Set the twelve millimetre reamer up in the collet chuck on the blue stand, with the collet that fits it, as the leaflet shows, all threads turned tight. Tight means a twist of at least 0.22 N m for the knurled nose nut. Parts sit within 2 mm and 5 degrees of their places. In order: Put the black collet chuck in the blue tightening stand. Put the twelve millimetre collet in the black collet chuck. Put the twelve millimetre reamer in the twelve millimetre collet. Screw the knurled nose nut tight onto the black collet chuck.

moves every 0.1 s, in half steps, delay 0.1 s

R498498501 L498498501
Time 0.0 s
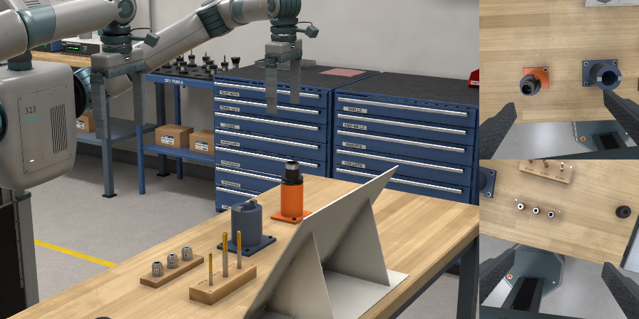C516 R435602676500600500453500412128e368550625 L528609761500600500453500412128e482556832

B500500506
B500500521
B500500539
R498498505 B500500552
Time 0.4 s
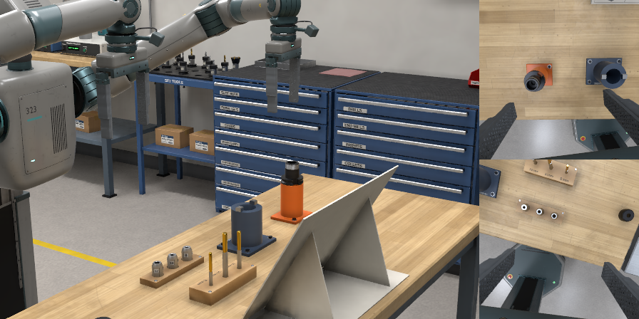C516 R440602681500600500458500409128e377550627 L528609771500600501458500409128e478556840

B500501557
L497498503 B500501553
B499500540
B499500520
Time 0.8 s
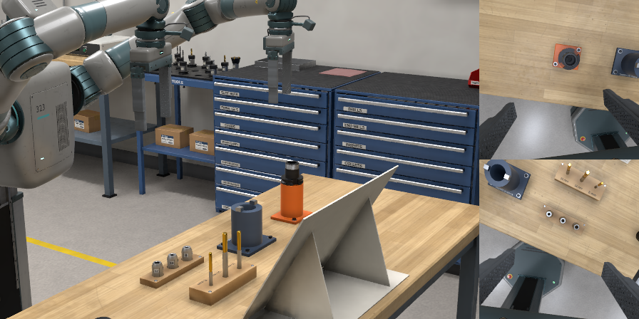C516 R453602698500600500472499404128e398549634 L526609800500600500472499404128e467556860

hold
hold
hold
hold
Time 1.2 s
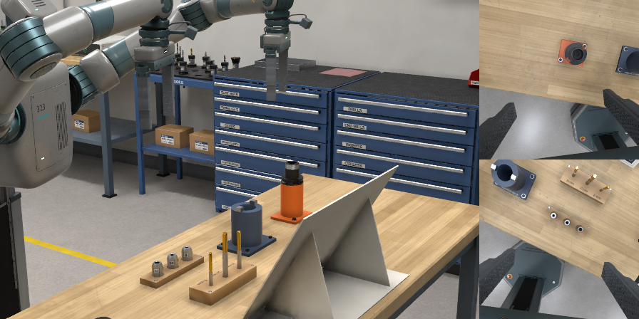C516 R453602697500600500473500404128e399550634 L525609800500600500473500404128e466556860

hold
hold
hold
hold
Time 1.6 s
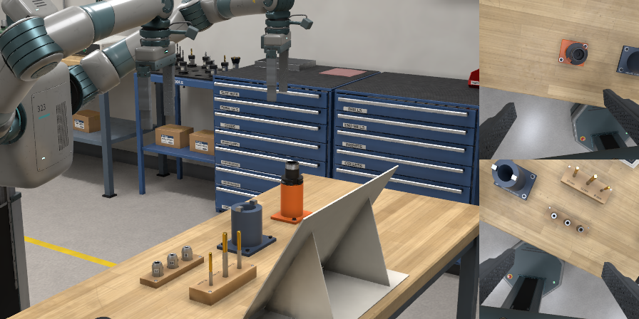C516 R453602698500600500473500404128e399549634 L525609801500600500473500404128e466556861

hold
hold
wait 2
E491500
E477500
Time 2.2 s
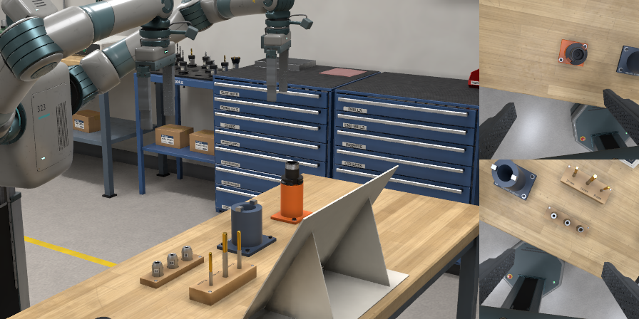C516 R453602698500600500473500404128e399549634 L525609801500600500473500404128e466556860

E468500
E474500
hold
hold
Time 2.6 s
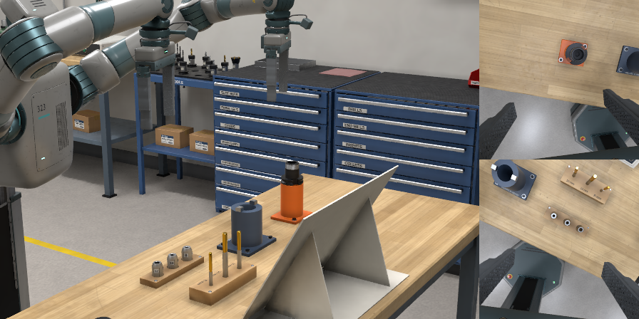C516 R453602698500600500473500404128e399550634 L525609801500600500473500404128e466556860

hold
hold
hold
hold
L499504496500494500460
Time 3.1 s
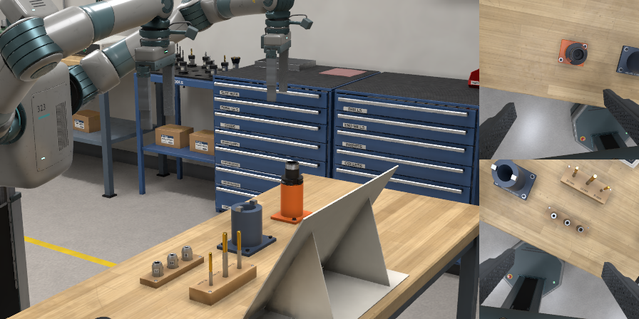C516 R453602698500600500473500404128e399549634 L525609801500600500473500404128e466556860

L503514490500486500460
L506528483500476500463
L510540477500466500500
L513548473500458500500
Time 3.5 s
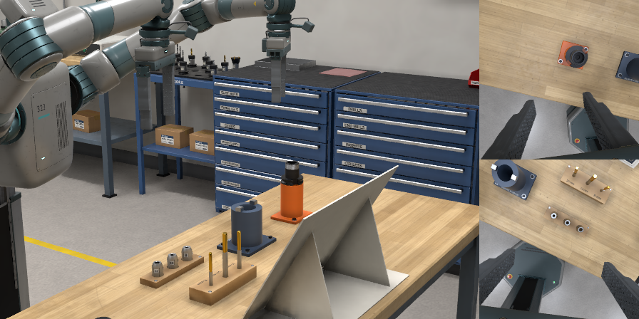C516 R453602698500600500473500404128e399549634 L527613799500600500484500401070e467557859

L514552471499454498500
L516552468499454498500
L514554469499454498500
L514556469500454500500e519516465
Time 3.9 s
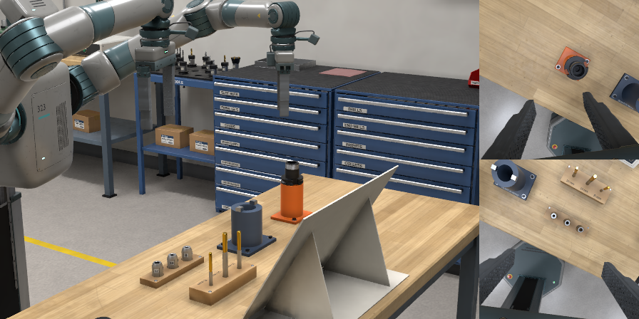C516 R453602698500600500473500404128e399549634 L530622794500600500511500401070e470560855

L514554469500452500500
L514556469500452500500
L514556471499452498500
L513556473499454498500
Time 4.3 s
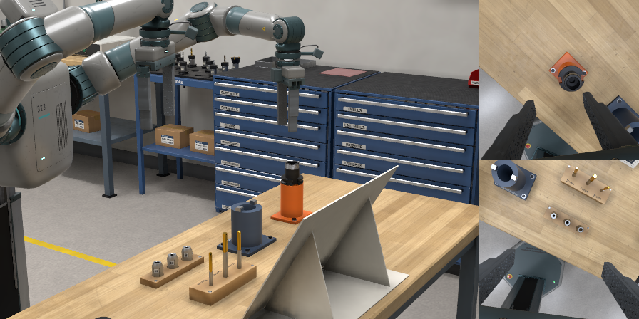C516 R453602698500600500473500404128e399549634 L532632789500600500538500407070e473563850

L513556473499454498500
L510556477500454500500
L509554479500458500500
L505546485500464500500
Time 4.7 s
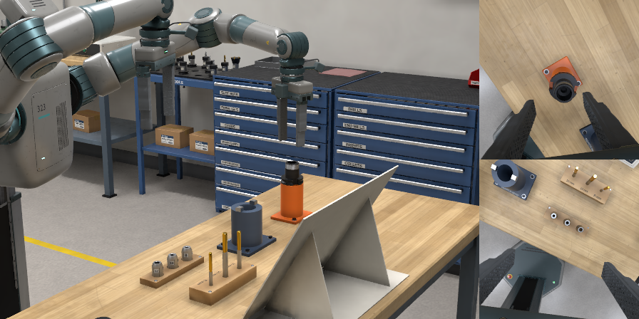C516 R453602698500600500473500404128e399549634 L535642784500600500561501421070e475566845

L503534492499474498500
L499518498499484498500
L497508499
hold
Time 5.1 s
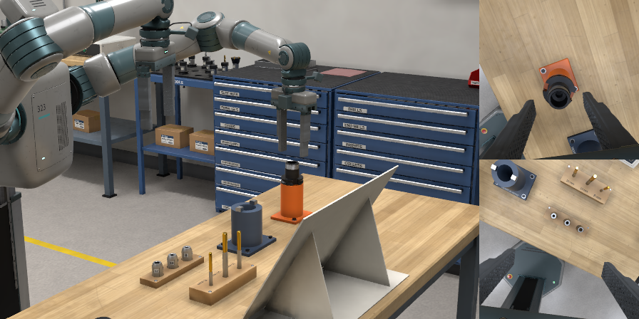C516 R453602698500600500473500404128e399549634 L536646783500600500570500428070e476568845

hold
L498498501
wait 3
L496496501e499496492
L494494502
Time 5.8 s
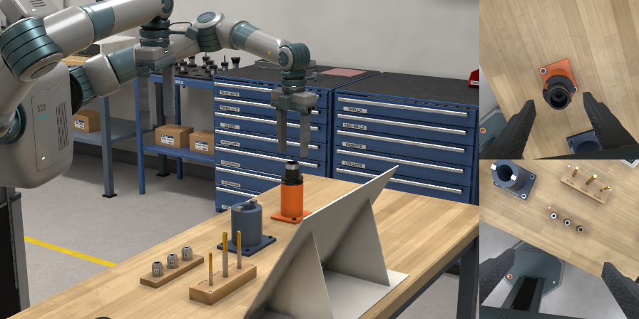C516 R453602698500600500473500404128e399549634 L536646783500600500570500428070e476568845

hold
hold
L498498501
hold
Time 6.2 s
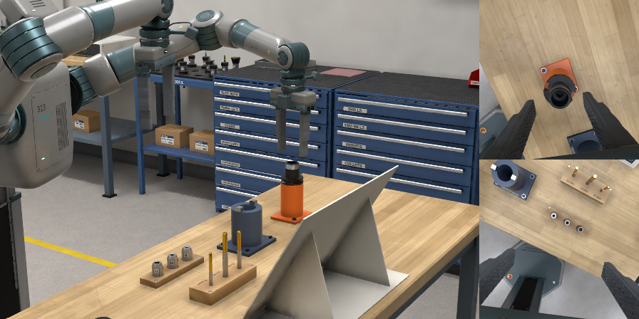C516 R453602698500600500473500404128e399550634 L535646784500600500570500428070e476567845

hold
L497510499
L495524498
L495546498
L497560499
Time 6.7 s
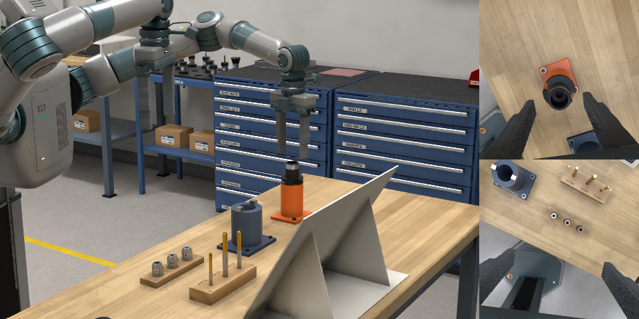C516 R453602698500600500473500404128e399550634 L535649783500600500570500428070e476569844

L497562499
L497552499
L496540501
L496528501
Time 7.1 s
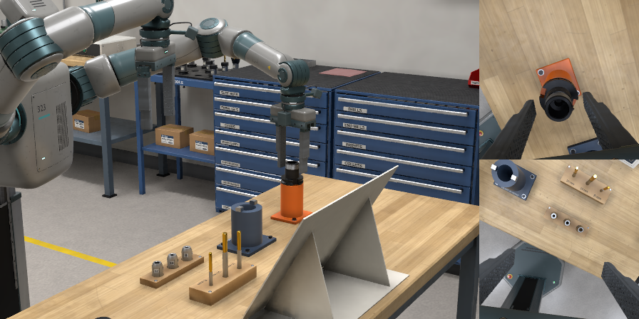C516 R453602698500600500473500404128e399550634 L535659783500600500570500428070e478573845

L496518501
hold
hold
L498498501500500500460
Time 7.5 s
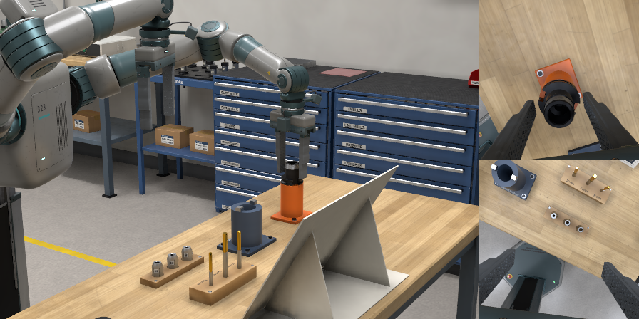C516 R453602698500600500473500404128e399550634 L535662783500600500570500428070e478575845

L498498501500500500460
L498498501500500500460
L498498501500500500490
L498496501500500500490
L498484501500500500490
L498466501
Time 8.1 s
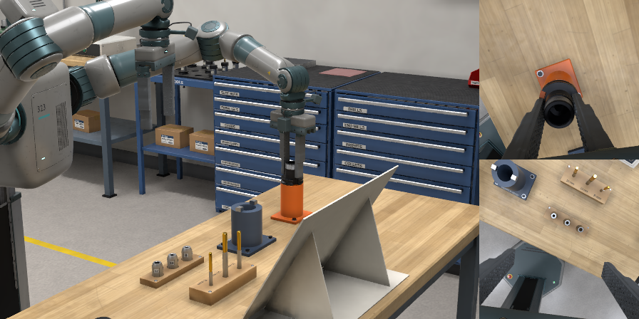C516 R453602698500600500473500404128e399550634 L535662783500600500570500428040e479575845

L498432501
L497398499e487456490
L494366496499506498500e482444488
L491356493499512498500e483444483
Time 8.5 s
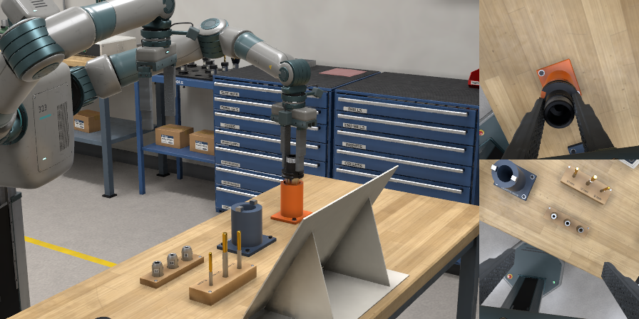C516 R453602698500600500473500404128e398549634 L535652783499600500570501428040e477569845

L480362476499524498500e484448474
L469378454500534500500e486454463
L453402428500542500500e489460450
L442422411500544500500e493466443
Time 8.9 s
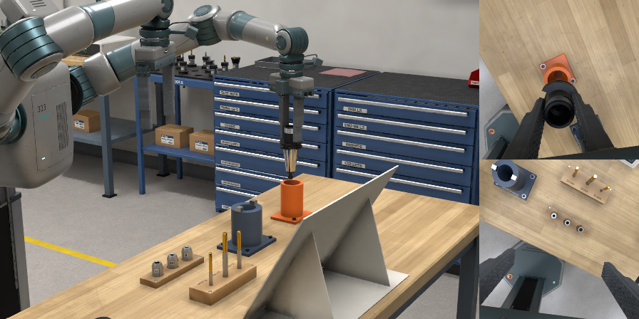C516 R453602698500600500473500404128e399549634 L532631779500600500559500419040e474560840

L433444399499546498500e495474438
L428460393499546498500e496480433
L426474391500546500500e498488428
L426488391500544500500e501494425
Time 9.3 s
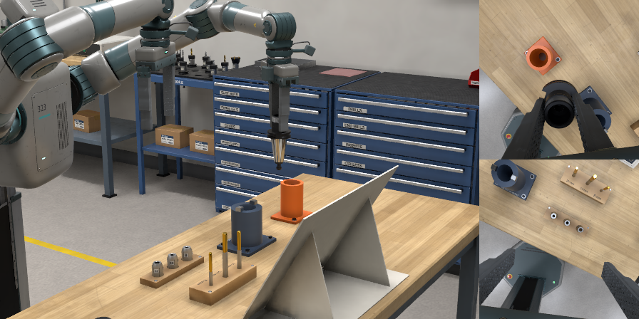C516 R453602698500600500473500404128e398549634 L522623762500600500536500407040e473556831

L426500391500544500500e502502422
L427510393500544500500e502508422
L431522398498544501500e505514423
L437532409498542501500e505520429
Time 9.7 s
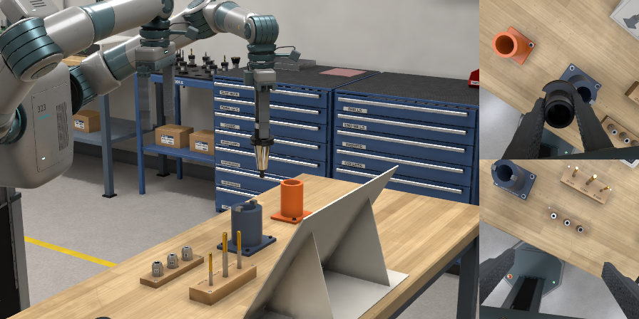C516 R453602698500600500473500404128e399549634 L511625743500600500511500401040e473556819

L453538434500534500500e507524446
L470536460500526500500e509526462
L485522482e507520480
Le505512490
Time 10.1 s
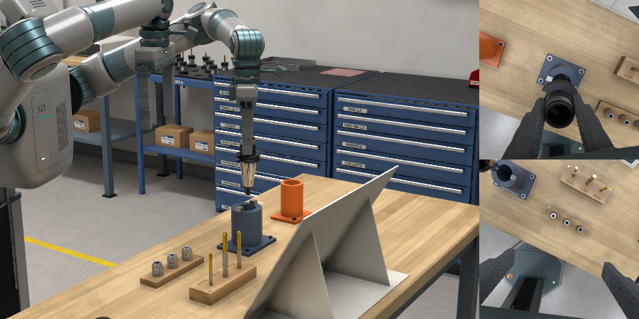C516 R453602697500600500473500404128e399549634 L504632732500600500491500400040e474559812

hold
hold
hold
L497490503
hold
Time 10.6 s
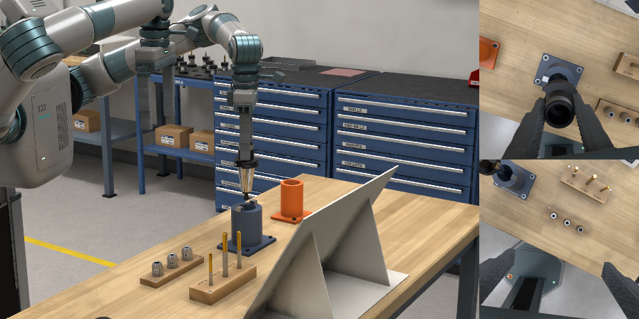C516 R453602698500600500473500404128e398549634 L503633732500600500490500401040e474560812

hold
L498490505
hold
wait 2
L497506503
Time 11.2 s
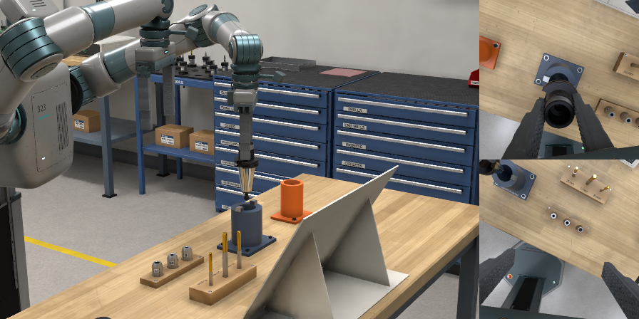C516 R453602698500600500473500404128e398549634 L503633732500600500490500401040e474560812

L497526503
L495558504e514532497
L495582504e518542495
L495594504e519550495
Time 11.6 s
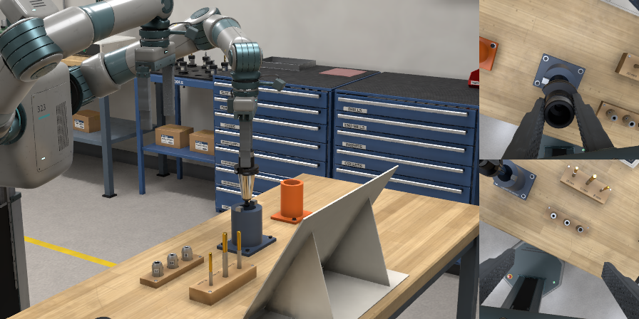C516 R453602698500600500473500404128e398549634 L503642732500600500490500401040e476564813

L498592505500498500500e519550493
L497570503e514540492
L497548503e510532494
L494528502e508524493
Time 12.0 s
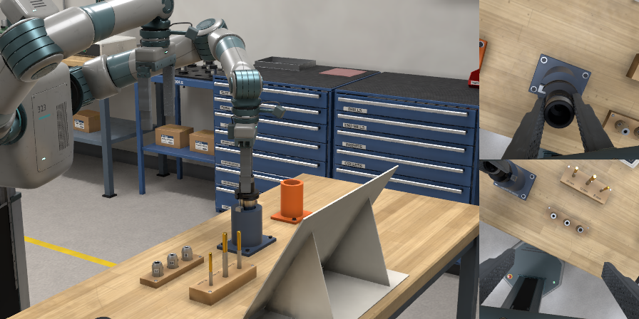C516 R453602698500600500473500404128e398549634 L503657732500600500491500400040e479571812

L494520502e505518492
L497516503e505516492
L497514503e505516492
L497508503e503512492
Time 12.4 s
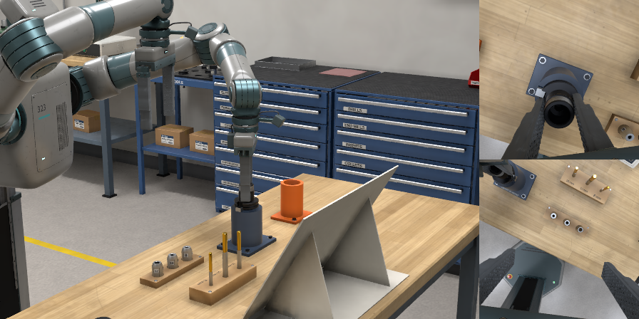C516 R453602698500600500473500404128e398549634 L503662732500600500491500400040e479573812

Le502506493
hold
hold
L499492503
hold
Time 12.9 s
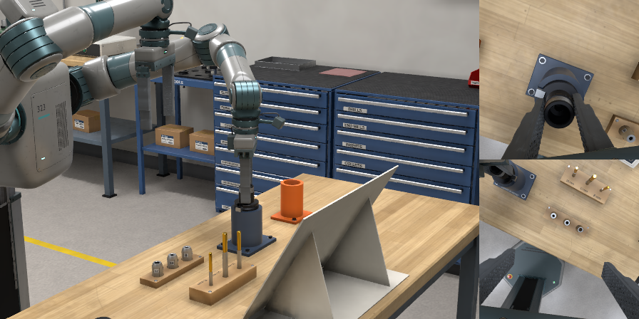C516 R453602698500600500473500404128e399549634 L503662732500600500491500400040e479573812

hold
hold
L497490503
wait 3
L497490503500500500518
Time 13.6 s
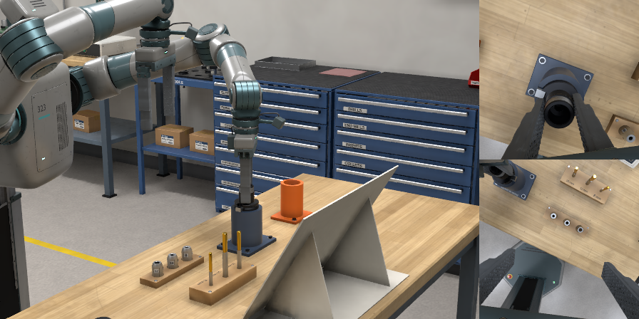C516 R453602698500600500473500404128e399549634 L503662732500600500491500400040e479573812

L497498503
hold
hold
R501500502500500500460
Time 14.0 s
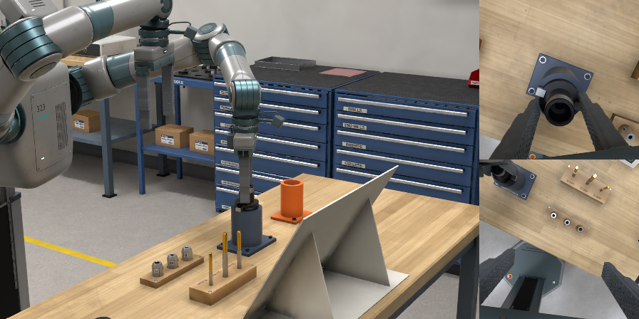C516 R453602698500600500473500404128e399549634 L503661732500600500491500400058e479573812

R499510498500500500460 L498492501
R496524495500500500460 L496478501
R495552487500500500460 L498454505
R494580479500500500473 L501434513
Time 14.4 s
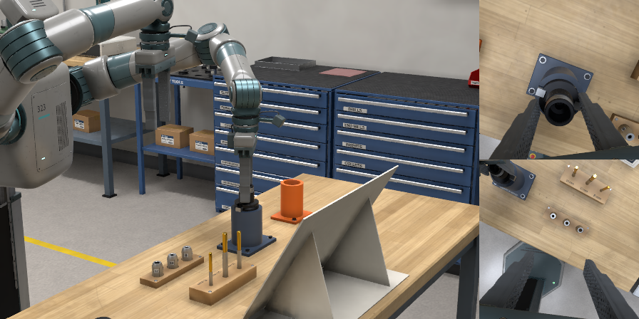C516 R453606697500600500473500404048e399552633 L503659732500600500491500400058e479572812

R495606470e499556464 L509424535
R496620467e497562460 L517428566
R495626465e496566461 L525444598
R494628468e498572462 L531462619
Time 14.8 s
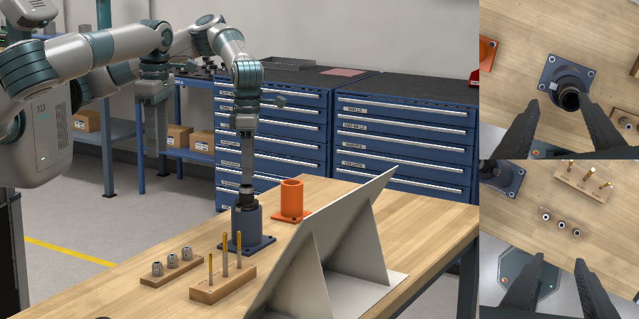C516 R452628690500600500473500404046e398561626 L506646743500600500491500400058e478566821

R494628468e497574465 L535480628
R495628465e498574467 L536490632
R495628465e497574469 L535496630
R493630464e498576473 L535500630
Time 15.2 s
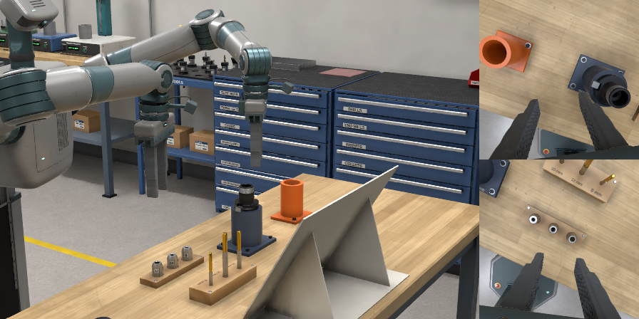C516 R452650684500600500473500404046e397573620 L512645765500600499491499400058e476566840

R494628468e497572475 L533506631
R493624471e499568481 L533510631
R495606476 L532512627
R495582482 L532514623e481520578
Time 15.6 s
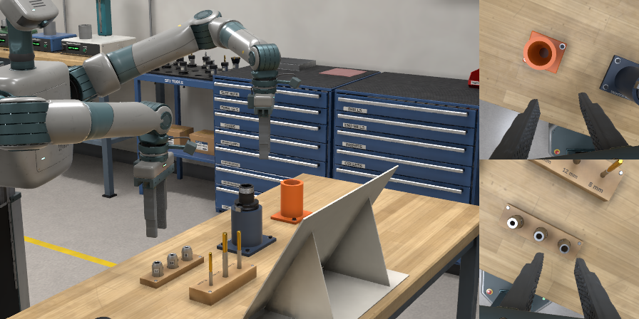C516 R451668680499600500473500404046e397585617 L517646783500600499490499400058e473569857

R496552491 L528512605
R499526496 L522510584
L512506553
L506502528
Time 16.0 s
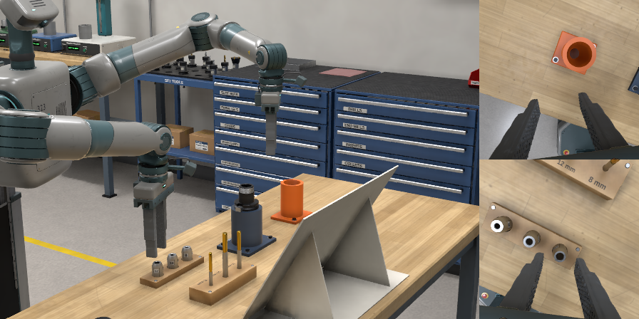C516 R451675679500600500473500404046e397588616 L522649799500600499491499400058e470571867

hold
hold
hold
R496498501
hold
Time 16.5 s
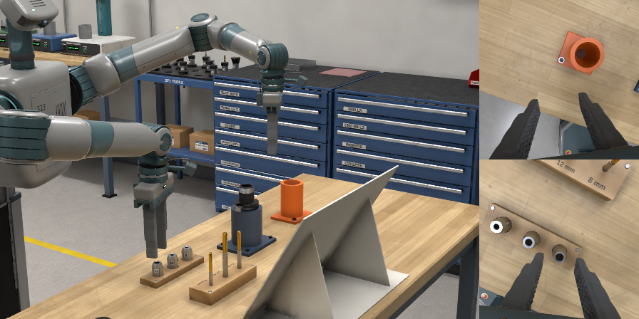C516 R451675678500600500473500404046e397588616 L522649800500600500491500400058e470572867

L497498499
L497498497
hold
hold
